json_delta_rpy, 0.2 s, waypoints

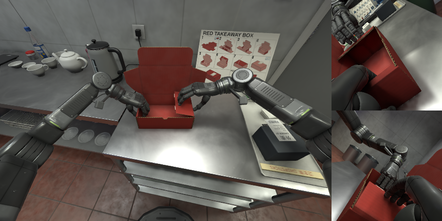R 544 -94 891, -2 50 -86, -1 86 50, 64, tips 15 7 124, 21 86 125, 4 86 125, -12 87 122, -28 89 109. L 545 122 820, 0 -15 -99, 2 99 -15, 9, tips 15 -34 124, 21 -58 125, 5 -59 124, -12 -59 121, -27 -59 109. Base. Head 0 38. Camera 155 0 1275, 68 1 -73, 1 -100 0

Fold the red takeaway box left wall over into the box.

{"right": {"position": {"x": 0.0, "y": -0.5, "z": -0.5}, "rotation": {"roll": -0.1, "pitch": 0.0, "yaw": 0.0}, "thumb": {"thumb_x": 0.1, "thumb_y": -0.2, "thumb_z": 0.0}, "index": {"index_x": 0.1, "index_y": -0.4, "index_z": 0.0}, "middle": {"middle_x": 0.0, "middle_y": 1.1, "middle_z": -0.1}, "ring": {"ring_x": -0.1, "ring_y": 1.2, "ring_z": 0.0}, "little": {"little_x": 0.2, "little_y": -0.2, "little_z": 0.4}}, "left": {"position": {"x": -0.1, "y": -0.3, "z": -0.1}, "rotation": {"roll": -0.5, "pitch": -0.1, "yaw": -0.3}, "grip": 0.00, "thumb": {"thumb_x": 0.5, "thumb_y": -6.8, "thumb_z": -1.5}, "index": {"index_x": -0.2, "index_y": 3.5, "index_z": -1.3}, "middle": {"middle_x": 0.0, "middle_y": 0.5, "middle_z": -0.5}, "ring": {"ring_x": 0.1, "ring_y": -0.4, "ring_z": -0.3}, "little": {"little_x": -0.1, "little_y": 0.2, "little_z": 0.0}}, "base": {"forward": 0.0, "left": -0.1, "turn_left": 0.0}}
